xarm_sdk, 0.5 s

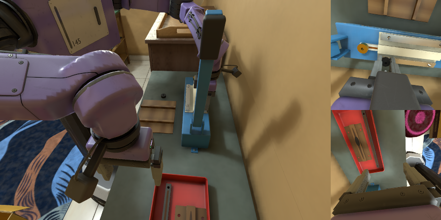R 482 -328 196, 0 0 -100, -96 -29 0, 94. L 545 51 100, 0 0 -100, -24 97 0, 23. Base. Camera 624 -451 524, -32 67 -67, 91 40 -4
right.set_servo_cartesian([482.3, -327.7, 195.9, 179.9, 0.0, -73.1])
right.set_gripper_position(850)
left.set_servo_cartesian([545.4, 51.5, 99.9, -180.0, 0.0, -166.3])
left.set_gripper_position(212)
base.move(0.0, 0.0, 0.0)

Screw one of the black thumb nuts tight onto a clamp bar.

right.set_servo_cartesian([481.6, -327.8, 196.0, 179.9, 0.0, -73.1])
left.set_servo_cartesian([545.2, 52.4, 100.8, -180.0, -0.1, -194.3])
left.set_gripper_position(0)
